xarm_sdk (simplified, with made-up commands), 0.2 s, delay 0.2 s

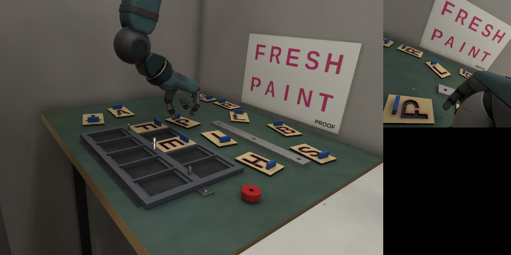R 384 -308 52, 31 1 -95, 41 -90 13, 20, tips 15 22 124, 15 72 126, 6 43 74. Base. Camera -320 -415 285, 93 11 -36, 14 -99 5
arm.set_servo_cartesian([383.6, -308.4, 52.3, 172.2, -16.6, 26.8])
arm.set_gripper_position(180)
arm.move_thumb(15.2, 22.1, 124.5)
arm.move_index(15.4, 71.6, 125.8)
arm.move_middle(6.3, 43.2, 74.3)
base.move(0.0, 0.0, 0.0)

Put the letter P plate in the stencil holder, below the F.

arm.set_servo_cartesian([429.5, -296.1, 51.0, 176.1, -30.6, 16.6])
arm.set_gripper_position(177)
arm.move_thumb(15.4, 22.4, 124.5)
arm.move_middle(6.3, 43.2, 74.4)
